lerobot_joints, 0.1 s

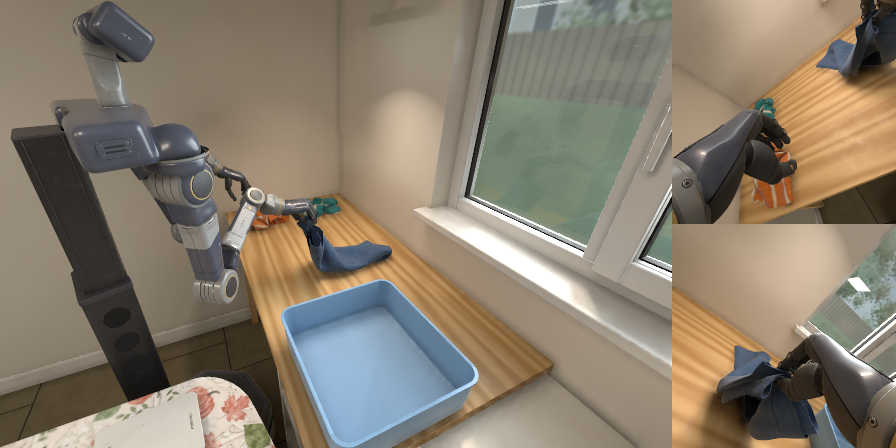R joints -26 8 -10 104 -51 -71 53, 514 -85 1018, 46 -15 -88, 83 -26 48, 0, tips 14 37 124, 22 51 126, 5 51 126, -13 47 122, -28 49 109. L joints -37 22 70 126 12 -106 -47, 409 257 1042, 8 -2 -100, -96 26 -9, 26, tips 15 -27 125, 21 -67 125, 4 -67 125, -13 -67 122, -28 -70 109. Torso joints 692. Base. Camera -101 -907 1542, 60 66 -46, 74 -67 0
{"right_j1.pos": -26.4, "right_j2.pos": 8.3, "right_j3.pos": -10.3, "right_j4.pos": 104.2, "right_j5.pos": -50.9, "right_j6.pos": -70.7, "right_j7.pos": 53.3, "right_grip.pos": 0, "right_thumb_x.pos": 13.9, "right_thumb_y.pos": 37.5, "right_thumb_z.pos": 124.5, "right_index_x.pos": 21.8, "right_index_y.pos": 51.4, "right_index_z.pos": 126.0, "right_middle_x.pos": 4.6, "right_middle_y.pos": 51.1, "right_middle_z.pos": 126.2, "right_ring_x.pos": -12.6, "right_ring_y.pos": 47.2, "right_ring_z.pos": 121.9, "right_little_x.pos": -27.9, "right_little_y.pos": 49.4, "right_little_z.pos": 109.0, "left_j1.pos": -36.5, "left_j2.pos": 22.3, "left_j3.pos": 70.3, "left_j4.pos": 125.9, "left_j5.pos": 11.8, "left_j6.pos": -106.0, "left_j7.pos": -46.7, "left_grip.pos": 27, "left_thumb_x.pos": 15.2, "left_thumb_y.pos": -26.7, "left_thumb_z.pos": 124.6, "left_index_x.pos": 20.9, "left_index_y.pos": -67.0, "left_index_z.pos": 125.1, "left_middle_x.pos": 4.2, "left_middle_y.pos": -67.4, "left_middle_z.pos": 125.2, "left_ring_x.pos": -12.9, "left_ring_y.pos": -67.3, "left_ring_z.pos": 121.8, "left_little_x.pos": -28.0, "left_little_y.pos": -69.7, "left_little_z.pos": 109.0, "t1.pos": 691.9, "forward.pos": 0.0, "left.pos": 0.0, "turn_left.pos": 0.0}

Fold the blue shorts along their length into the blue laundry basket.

{"right_j1.pos": -27.2, "right_j2.pos": 6.6, "right_j3.pos": -10.9, "right_j4.pos": 104.2, "right_j5.pos": -51.8, "right_j6.pos": -70.9, "right_j7.pos": 55.4, "right_grip.pos": 0, "right_thumb_x.pos": 18.5, "right_thumb_y.pos": 68.1, "right_thumb_z.pos": 110.0, "right_index_x.pos": 18.7, "right_index_y.pos": 31.5, "right_index_z.pos": 116.6, "right_middle_x.pos": 4.9, "right_middle_y.pos": 41.6, "right_middle_z.pos": 121.1, "right_ring_x.pos": -12.6, "right_ring_y.pos": 47.0, "right_ring_z.pos": 121.8, "right_little_x.pos": -27.8, "right_little_y.pos": 49.3, "right_little_z.pos": 109.0, "left_j1.pos": -36.6, "left_j2.pos": 22.3, "left_j3.pos": 70.4, "left_j4.pos": 125.9, "left_j5.pos": 11.9, "left_j6.pos": -106.0, "left_j7.pos": -46.7, "left_grip.pos": 26, "left_thumb_x.pos": 15.3, "left_thumb_y.pos": -26.6, "left_thumb_z.pos": 124.6, "left_index_x.pos": 21.2, "left_index_y.pos": -66.3, "left_index_z.pos": 125.1, "left_middle_x.pos": 4.3, "left_middle_y.pos": -67.5, "left_middle_z.pos": 125.2, "left_ring_x.pos": -12.9, "left_ring_y.pos": -67.4, "left_ring_z.pos": 121.7, "left_little_x.pos": -28.0, "left_little_y.pos": -69.8, "left_little_z.pos": 109.0, "t1.pos": 691.9, "forward.pos": 0.0, "left.pos": 0.0, "turn_left.pos": 0.0}
